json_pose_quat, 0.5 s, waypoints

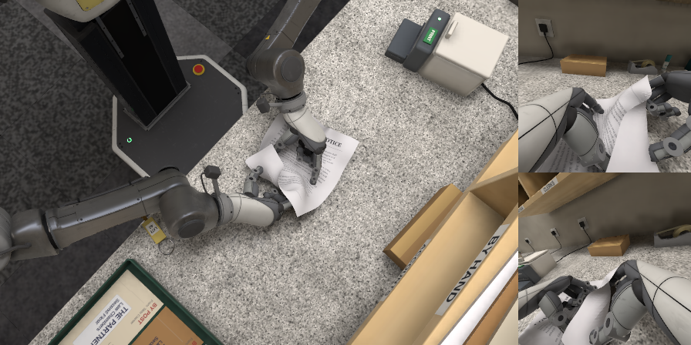R 528 -66 57, -14 76 -63, 99 14 -4, 55, tips 11 2 134, 16 98 136, 7 47 80, -11 43 71. L 527 -15 16, 13 -60 -79, -97 -25 3, 65, tips 9 5 134, 17 -104 136, 7 -47 80, -11 -43 72. Camera 623 -233 953, -15 17 -97, 75 66 -1
{"right": {"position": [0.528, -0.066, 0.057], "rotation": [0.336, -0.597, -0.678, -0.268], "gripper": 0.055, "thumb": [0.011, 0.002, 0.134], "index": [0.016, 0.098, 0.136], "middle": [0.007, 0.047, 0.080], "ring": [-0.011, 0.043, 0.071]}, "left": {"position": [0.527, -0.015, 0.016], "rotation": [0.209, 0.752, -0.574, 0.248], "gripper": 0.065, "thumb": [0.009, 0.005, 0.134], "index": [0.017, -0.104, 0.136], "middle": [0.007, -0.047, 0.080], "ring": [-0.011, -0.043, 0.072]}}

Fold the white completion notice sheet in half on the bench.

{"right": {"position": [0.528, -0.060, 0.056], "rotation": [0.333, -0.598, -0.679, -0.266], "gripper": 0.041, "thumb": [0.011, 0.013, 0.135], "index": [0.017, 0.088, 0.137], "middle": [0.007, 0.047, 0.077], "ring": [-0.011, 0.043, 0.068]}, "left": {"position": [0.527, -0.015, 0.014], "rotation": [0.208, 0.752, -0.575, 0.247], "gripper": 0.062, "thumb": [0.010, 0.004, 0.134], "index": [0.016, -0.099, 0.137], "middle": [0.006, -0.047, 0.080]}}
